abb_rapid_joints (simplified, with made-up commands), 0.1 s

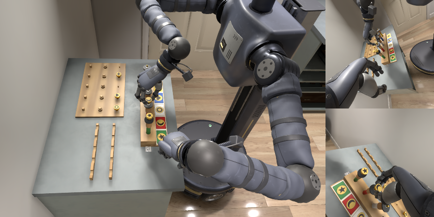R joints 91 4 -91 108 54 -90 90, 444 113 151, 0 -2 -100, 97 24 0, 15, tips 14 32 124, 24 61 125, 6 62 125, -10 43 56, -22 42 51. L joints 26 71 -1 102 110 -99 -54, 414 390 204, 0 0 -100, -21 98 0, 31, tips 15 -24 124, 24 -70 125, 6 -70 125, -10 -40 66, -21 -39 60. Torso joints 671. Base. Camera 571 695 829, -19 -61 -77, -98 21 8
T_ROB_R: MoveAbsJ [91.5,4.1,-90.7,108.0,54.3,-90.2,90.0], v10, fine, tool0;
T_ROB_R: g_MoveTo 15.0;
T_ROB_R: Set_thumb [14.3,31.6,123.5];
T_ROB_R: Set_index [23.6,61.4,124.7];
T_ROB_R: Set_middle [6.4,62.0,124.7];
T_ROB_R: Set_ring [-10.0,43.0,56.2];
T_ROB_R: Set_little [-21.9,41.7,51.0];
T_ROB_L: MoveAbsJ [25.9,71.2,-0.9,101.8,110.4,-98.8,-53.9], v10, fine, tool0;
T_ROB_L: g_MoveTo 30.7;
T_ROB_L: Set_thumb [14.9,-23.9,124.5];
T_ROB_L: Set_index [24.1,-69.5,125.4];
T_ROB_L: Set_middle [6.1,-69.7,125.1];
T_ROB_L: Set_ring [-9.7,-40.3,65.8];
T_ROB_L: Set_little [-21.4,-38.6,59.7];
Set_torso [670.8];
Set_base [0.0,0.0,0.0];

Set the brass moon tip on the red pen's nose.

T_ROB_R: MoveAbsJ [90.6,4.6,-91.6,108.4,53.2,-88.8,89.1], v50, fine, tool0;
T_ROB_R: g_MoveTo 0.6;
T_ROB_R: Set_thumb [18.2,64.0,108.7];
T_ROB_R: Set_index [20.8,45.7,118.9];
T_ROB_R: Set_middle [4.9,45.1,117.1];
T_ROB_R: Set_ring [-10.1,43.2,56.1];
T_ROB_R: Set_little [-21.5,41.7,50.9];
T_ROB_L: MoveAbsJ [26.2,71.1,-1.2,101.6,110.3,-99.0,-53.9], v20, fine, tool0;
T_ROB_L: g_MoveTo 30.2;
T_ROB_L: Set_thumb [15.5,-23.8,124.0];
T_ROB_L: Set_index [24.1,-69.3,125.4];
T_ROB_L: Set_middle [6.1,-69.7,125.0];
T_ROB_L: Set_ring [-9.8,-40.0,65.2];
T_ROB_L: Set_little [-20.7,-39.4,58.8];
Set_base [-0.1,0.0,0.0];
